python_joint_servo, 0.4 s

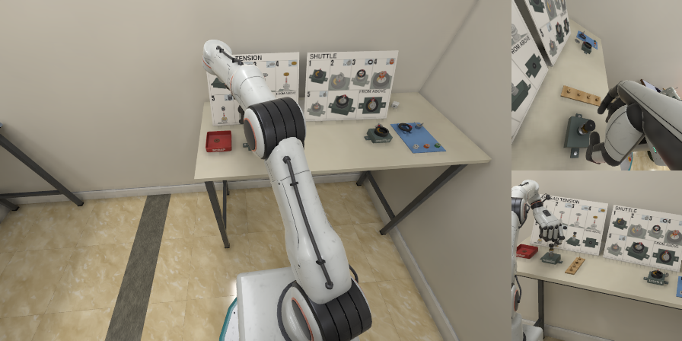R joints -16 45 54 -77 132 80, 691 60 105, 0 1 -100, -41 -91 -1, 28, tips 20 33 157, 23 101 158, 9 62 96, -14 57 85, -31 58 75. Torso joints 440. Camera 19 148 642, 64 -8 -77, -12 -99 0
arm.servo_j([-0.275, 0.784, 0.941, -1.335, 2.304, 1.394])
arm.gripper.move(0.028)
arm.move_thumb(0.020, 0.033, 0.157)
arm.move_index(0.023, 0.101, 0.158)
arm.move_middle(0.009, 0.062, 0.096)
arm.move_ring(-0.014, 0.057, 0.085)
arm.move_little(-0.031, 0.058, 0.075)
torso.move(0.440)

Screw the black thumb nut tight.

arm.servo_j([-0.253, 0.505, 1.220, -1.291, 2.078, 1.302])
arm.gripper.move(0.051)
arm.move_thumb(0.021, 0.016, 0.177)
arm.move_index(0.021, 0.117, 0.178)
arm.move_middle(0.009, 0.062, 0.104)
arm.move_ring(-0.014, 0.057, 0.092)
arm.move_little(-0.030, 0.056, 0.084)
